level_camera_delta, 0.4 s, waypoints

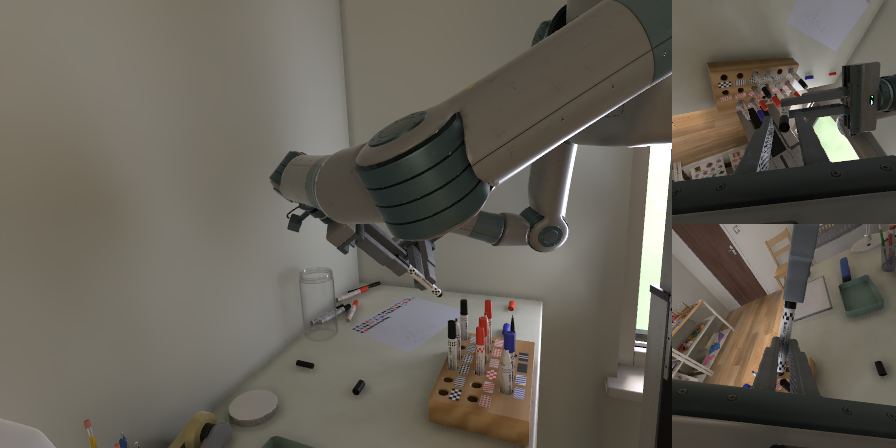R 156 292 778, -8 40 -91, -74 59 33, 14. L 102 240 752, 67 70 25, 8 -40 91, 33. Base. Camera 530, -2 21 98, 100 8 0

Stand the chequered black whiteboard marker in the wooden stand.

R500500500500500500495 L501501501500500500476
